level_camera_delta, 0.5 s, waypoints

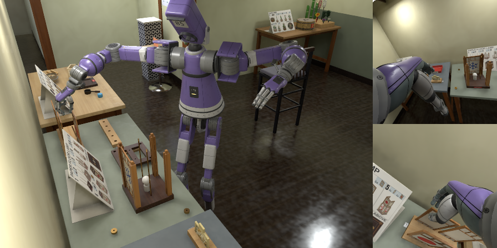R -664 777 1466, 0 100 0, -88 0 -47, 23, tips 15 28 124, 23 66 126, 6 66 125, -10 40 66. L 315 605 1207, -42 91 -2, 53 26 81, 96, tips 15 12 123, 21 -106 124, 4 -106 125, -13 -107 122. Base. Camera 1095, -1 51 86, 100 2 0

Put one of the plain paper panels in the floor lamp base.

R407535584500499500499t500501500i500499500m500499500r500500500 L500500500 B500500500
